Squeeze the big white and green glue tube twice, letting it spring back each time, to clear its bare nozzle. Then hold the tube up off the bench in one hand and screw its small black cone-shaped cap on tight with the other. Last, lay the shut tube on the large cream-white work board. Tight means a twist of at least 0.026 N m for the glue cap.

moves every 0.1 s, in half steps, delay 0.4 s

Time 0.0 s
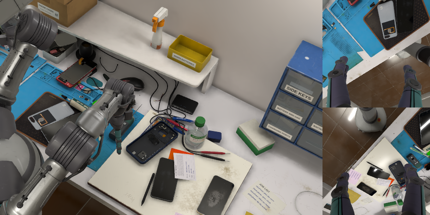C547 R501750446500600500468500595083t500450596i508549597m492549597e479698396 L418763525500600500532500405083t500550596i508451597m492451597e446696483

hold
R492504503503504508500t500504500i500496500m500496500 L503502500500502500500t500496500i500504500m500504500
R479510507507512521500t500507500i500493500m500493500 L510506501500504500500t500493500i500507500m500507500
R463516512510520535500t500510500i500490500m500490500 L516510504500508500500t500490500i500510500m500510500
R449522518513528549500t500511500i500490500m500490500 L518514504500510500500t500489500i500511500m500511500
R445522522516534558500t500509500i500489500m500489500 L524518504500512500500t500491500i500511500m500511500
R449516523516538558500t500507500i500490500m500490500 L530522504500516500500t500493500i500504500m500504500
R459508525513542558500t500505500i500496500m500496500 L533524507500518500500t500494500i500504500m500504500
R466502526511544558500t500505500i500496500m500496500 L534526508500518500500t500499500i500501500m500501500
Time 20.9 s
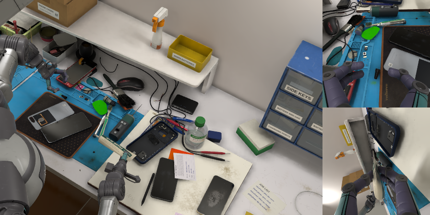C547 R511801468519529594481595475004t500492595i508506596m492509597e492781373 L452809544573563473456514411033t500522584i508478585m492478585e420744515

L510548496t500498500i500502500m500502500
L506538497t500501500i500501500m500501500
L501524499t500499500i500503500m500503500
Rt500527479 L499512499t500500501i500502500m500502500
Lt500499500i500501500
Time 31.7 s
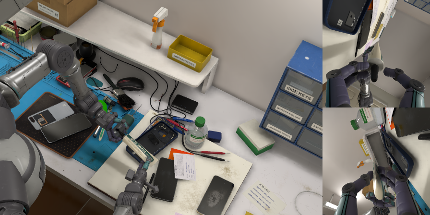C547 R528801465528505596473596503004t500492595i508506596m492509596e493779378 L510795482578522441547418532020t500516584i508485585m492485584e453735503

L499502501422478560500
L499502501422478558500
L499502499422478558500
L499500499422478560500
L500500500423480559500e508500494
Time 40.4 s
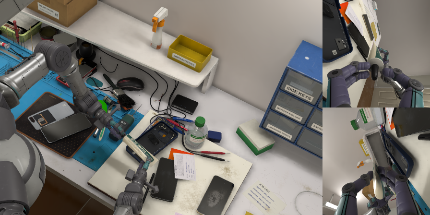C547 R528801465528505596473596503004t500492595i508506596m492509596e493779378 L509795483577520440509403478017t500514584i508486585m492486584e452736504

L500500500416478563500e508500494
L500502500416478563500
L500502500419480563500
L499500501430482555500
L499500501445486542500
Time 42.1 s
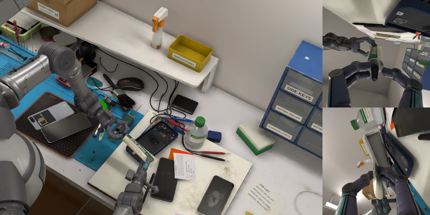C547 R528801465528505596473596503004t500492595i508506596m492509596e493779378 L509796483577519440560508580011t500511584i508489585m492489585e454737503

L499500499503500497500t500497497i500503498m500503498
L500500500521506481500t500492493i500506495m500506495
L500498500543510467500i500505496
L499498499563514453500t500491495i500506497m500508496e500496500
L499498499577518441500i500505497
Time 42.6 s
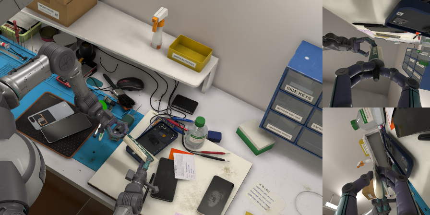C547 R528801465528505596473596503004t500492595i508506596m492509596e493779378 L509796483577519440560507580007t500510585i508494585m492492585e454737503

L500498500583520435500t500492495
L499498499584522434500
L499498499584520434500e500500500
L499498499583520435500
L500498497584520434500
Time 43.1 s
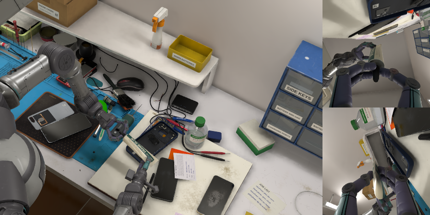C547 R528801465528505596473596503004t500492595i508506596m492509596e493779378 L509796483578519440559443558005t500509584i508494585m492492585e453737503

L499500499584520434500
L499500499585520435500
L499500499585520435500
L499500499583520435500
L499500499583522435500e499502501
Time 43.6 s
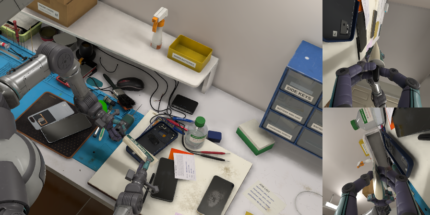C547 R528801465528505596473596503004t500492595i508506596m492509596e493779378 L509795483578518440510402483005t500509584i508494585m492492585e452737504

L499500499584522434500
L499502499584520434500
L497502500584520434500
L500500500584520434500
L500502500583520435500
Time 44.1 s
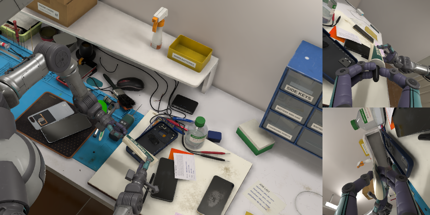C547 R528801465528505596473596503004t500492595i508506596m492509596e493779378 L509796482577519440452456424005t500509584i508494585m492492585e451738505

L500502500584520437500e499506501
L500500500585520435500
L500500500583520435500
L499500501570518445500t500491494i500507495m500509494
Rt500525482m500473481 L500500503555514458500t500490493i500509494m500509494
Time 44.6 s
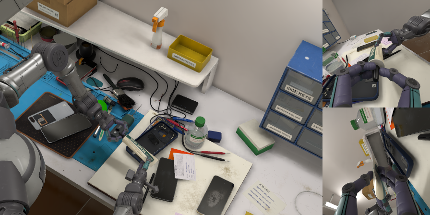C547 R528801465528505596473596503004t500492595i508506596m492509597e493779378 L509796482578519440440553439005t500509584i508494585m492492585e448740507

L500500500531508477500i500511494
Li500512493
Lt500489492m500508494
L500498500500500500500i500513492
L500498500501500499500
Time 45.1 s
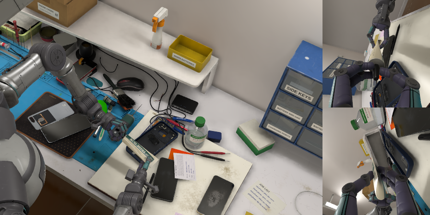C547 R528801465528505596473596503004t500493595i508506596m492510597e493779378 L509796483578519440474597497005t500509584i508492585m492494585e447741508

L500500500510502493500
L500500500520504486500
L500500500522506483500
L500500500521506484500t500489492i500514491m500505497
L500500500513504490500
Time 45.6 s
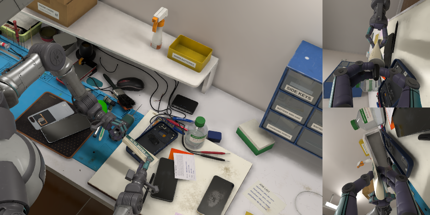C547 R528801465528505596473596503004t500493595i508506596m492510597e493779378 L509796483578519440478597502004t500509584i508492585m492495584e446741508

hold
L500498500501500499500i500515490m500503499
hold
hold
hold
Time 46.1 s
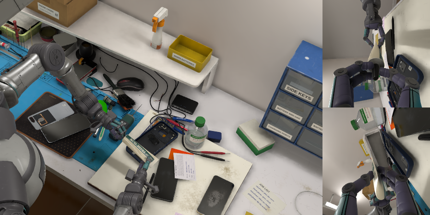C547 R528801465528505596473596503004t500493595i508506596m492510597e493779378 L509796483577519439489598516003t500508584i508491586m492497583e446742508

hold
L499500499i500515489m500502499
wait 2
Rt500525483m500472480 L501500499
Li500515488m500502500
hold
Lt500494496i500509494m500501500
L500500500t500499500i500501500m500500499
Lt500501500i500499500m500499500
hold
Lt500502500i500499500m500499500
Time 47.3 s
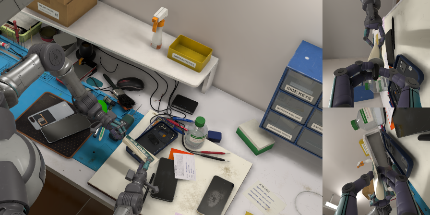C547 R529801465528505596473596503004t500493595i508506596m492510597e493779378 L509796483577519440489598516003t500508584i508491586m492497583e446741508

Rt500526481i500479486m500474481 Li500499500m500498500
Lt500505500i500495500m500494500
Li500495499m500491501
Rt500527481m500475483 Lm500492501
Li500499499
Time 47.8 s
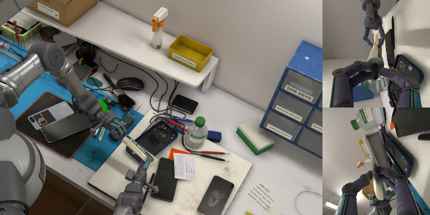C547 R528801465528505596473596503004t500491596i508505596m492508596e493779378 L509797483577519440489598517006t500510584i508490586m492496583e446742508

hold
Li500501500
Lm500499500
L497498500
L497498500490498507500
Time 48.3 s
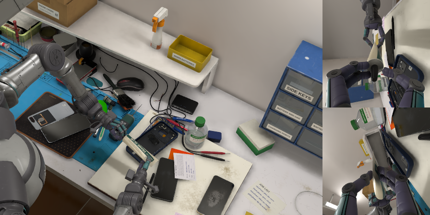C547 R528801465528505596473596503004t500491596i508506596m492508596e493779378 L509797483577519440489598517017t500515584i508485585m492487584e446742508

L500500500473492522500
L500500500454488536500e511494497
L499498499440486547500
L499498499431484553500
L499498499430482555500
L499498499430482555500
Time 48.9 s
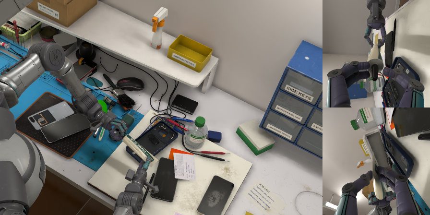C547 R528801465528505596473596503004t500491596i508506596m492508596e493779378 L509796483578519440474596496017t500515584i508486585m492486585e447741508

L499500499429482556500
L499498499427482555500
L499498499427482555500e508494494
L499498499434484550500
L501498499448488542500
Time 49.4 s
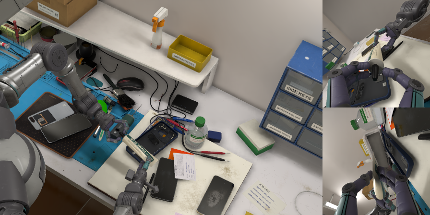C547 R528801465528505596473596503004t500491596i508506596m492508596e493779378 L509796483578519440439548437018t500515584i508486585m492486585e448739507

L500498500465492527500
L500498500483496512500
hold
Rt500527480i500479487m500476484
hold
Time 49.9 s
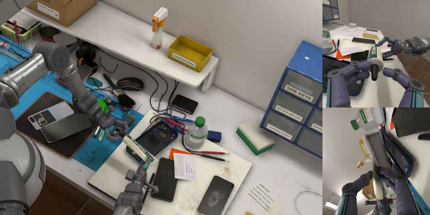C547 R528801465528505596473596503004t500491596i508506596m492508596e493779378 L509796482578519440442483420017t500515584i508486585m492486585e450738506

Lt500496500i500504500m500503500
L501500499t500495500i500505500m500505500
Li500505500
Lt500496500i500505500m500505500
Li500505500m500505500
Lt500497500i500505500m500505500
Lt500499498i500502498m500502499
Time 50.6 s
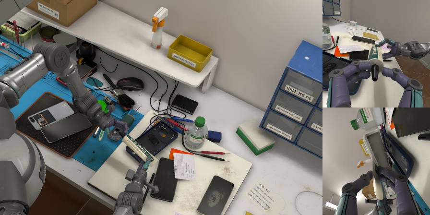C547 R528801465528505596473596503004t500492595i508506596m492508596e493779378 L509796482578519440443481420011t500511584i508489585m492489585e450738505

Lt500492494i500507495m500506496
L499500499508502494500t500487488i500511491m500510492
L499500499524506481500t500486488i500512491m500512491
L500500500538510470500t500485488i500514491m500513491
L500500500552512461500
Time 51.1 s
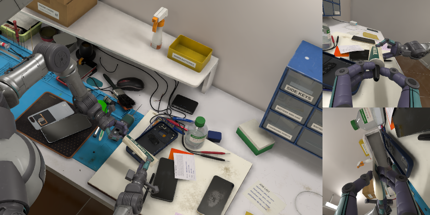C547 R528801465528505596473596503004t500492595i508506596m492508596e493779378 L509796482578519440443481420006t500510584i508493585m492493585e450738506

L500500500559514454500t500485487i500514490e500502500
Rt500525482i500478485m500472481 L500500500560514453500
Rt500524483i500477484 L500500500556512457500
L500500500546512464500
L500500500531508477500t500487490m500503498
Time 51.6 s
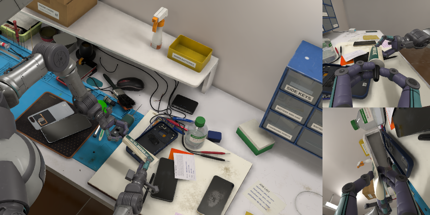C547 R528801465528505596473596503004t500494594i508507597m492511597e493779378 L509796482578519440437522425005t500509584i508492585m492493585e449739506

L500500500514504491500t500488489i500518487m500502499
Lt500492494i500515491m500499502
L500500500500500500500t500492493i500515490m500500501
Rt500523484 Lt500490492i500517488m500502500
L499500499t500495496i500509495m500501500
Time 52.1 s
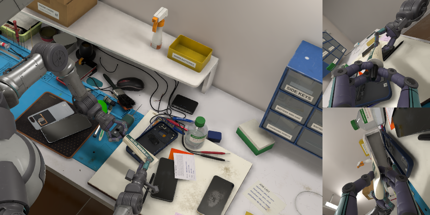C547 R528801465528505596473596503004t500494594i508507597m492511597e493779378 L509796482578519440445567450000t500507583i508490586m492502579e448740507

Lt500500499i500501500m500500499
Lt500501500i500499500m500499500
Lm500498500
Lt500501500i500499500
Lt500502500i500499500m500498501
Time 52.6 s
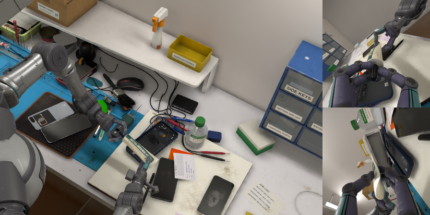C547 R528801465528505596473596503004t500494594i508507597m492511597e493779378 L509796482578519440445568450000t500507584i508491586m492502580e448740507

Lt500505500i500495499m500494501
Lt500508500i500492498m500486503
Lt500510501i500488498m500480504
Lt500509501m500481504
Li500496500m500489503
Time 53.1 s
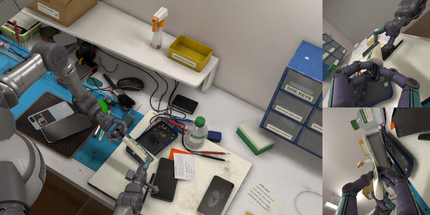C547 R528801465528505596473596503004t500493595i508506596m492510597e493779378 L509796482578519440445568450005t500510584i508488586m492500580e448740507

Lt500503500i500501500
hold
hold
L492498506
L480496514
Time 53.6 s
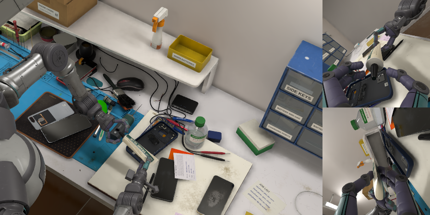C547 R528801465528505596473596503004t500493595i508506596m492509596e493779378 L509796482578519440445568451031t500521584i508478585m492480585e448740507

L466488526
L454478536
R494500497496506504500 L447468540
R484502490486516511500 L450458540e453462513
R471504481478526520500 L458460532
R464508471468534527500e411570494 L468468522
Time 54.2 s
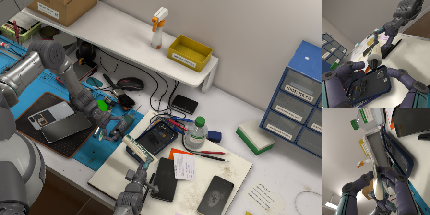C547 R528801465528505596473596503004t500493595i508506596m492509596e493779378 L503794487578519440445568450030t500521584i508479585m492480585e442737510

R466512461459542530500e422550505 L479480513
R467510459458548532500e452526512 L492492506
R467516462461548532500e483508514 L499498501
R466526466465544530500e500496517
R474534475473532522500e499498516
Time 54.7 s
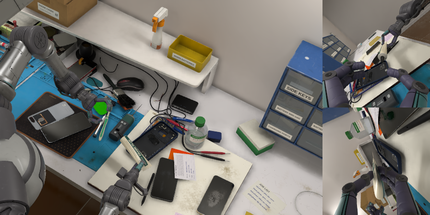C547 R522803460545531584456589491004t500492595i508506596m492509596e476793375 L492785495578519440445568451030t500521584i508479585m492480585e432729512

R489538489486514511500
R497536497
R500530500
R499520499
hold
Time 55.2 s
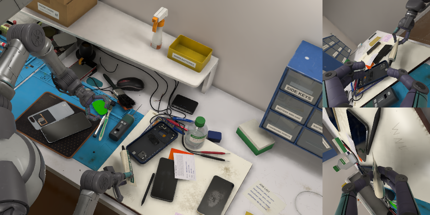C547 R514810451558565549431571487004t500492595i508506596m492509596e473794378 L491785496578519440445568450030t500521584i508479585m492480585e432729512

hold
hold
R497498500t500514493i500488494m500485493
R493496499t500501500i500499500m500499500
R490496499t500499500i500501500m500501500
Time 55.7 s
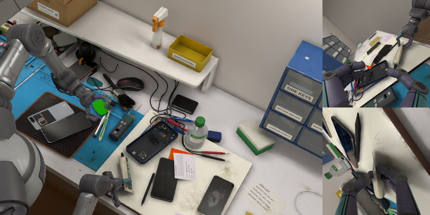C547 R514816451558566549431571487004t500492595i508506596m492509596e472795378 L491785496578519440445568451030t500521584i508479585m492480585e432729512

R489496497
R487496496t500500499i500500499m500500499
R489496497t500500499i500501499m500501499
R490496499t500496500i500505500m500505500
R489496497t500490500i500511500m500508500
R479486493t500488500i500513500m500511500
